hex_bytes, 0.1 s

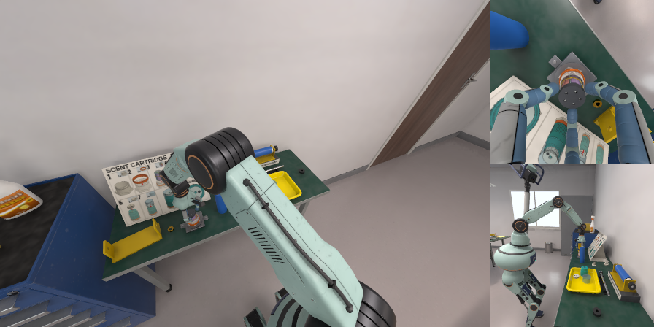R -255 680 402, 0 100 0, -79 0 -61, 47, tips 0 -32 146, 27 15 146, -27 15 146. Base. Camera 776, 0 68 73, 100 0 0

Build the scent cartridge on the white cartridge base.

8008007C88008008009258008138017EF801801800800800800800800
